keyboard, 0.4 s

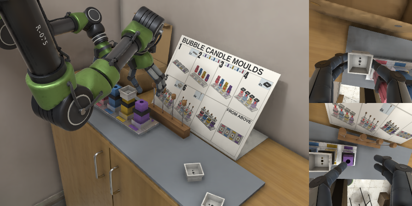R -3 508 876, 29 96 -2, 82 -26 -51, 63, tips 0 -41 145, 12 39 146, -12 39 147. L -188 598 1131, 0 100 0, 74 0 -67, 36, tips 0 26 145, 12 -28 146, -12 -28 146. Base. Camera 678, 2 54 84, 100 -3 0

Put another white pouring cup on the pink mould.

R> d81 r1 s67 i2 q15 l18 L> d8 r50 s69 e2 x15 thumb 0 2 0 index 0 -2 1 middle 0 -2 1
